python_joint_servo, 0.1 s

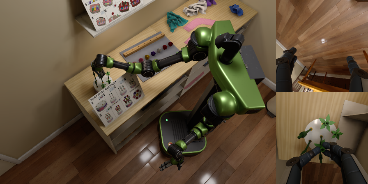R joints 2 51 65 -20 -85 -148, 764 -281 1022, -5 5 -100, -79 61 7, 5, tips 0 -12 143, 12 9 145, -12 10 145. L joints 33 -23 126 -28 -108 -34, 282 427 804, 33 34 -88, -94 6 -33, 126, tips 0 75 145, 12 -74 147, -12 -74 147. Torso joints 605. Base. Camera 546 596 2367, -4 -46 -88, -100 8 1
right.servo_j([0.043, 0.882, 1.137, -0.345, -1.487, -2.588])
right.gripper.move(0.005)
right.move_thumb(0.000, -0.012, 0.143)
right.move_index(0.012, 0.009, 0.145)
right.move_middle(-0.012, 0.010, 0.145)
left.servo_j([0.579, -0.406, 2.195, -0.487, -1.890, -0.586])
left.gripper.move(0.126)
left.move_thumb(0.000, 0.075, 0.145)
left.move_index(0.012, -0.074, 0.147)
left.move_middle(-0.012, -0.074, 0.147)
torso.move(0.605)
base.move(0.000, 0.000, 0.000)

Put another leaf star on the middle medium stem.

right.servo_j([0.043, 0.873, 1.133, -0.346, -1.473, -2.584])
right.gripper.move(0.000)
right.move_thumb(0.000, -0.003, 0.139)
right.move_index(0.012, 0.000, 0.141)
right.move_middle(-0.012, 0.002, 0.141)
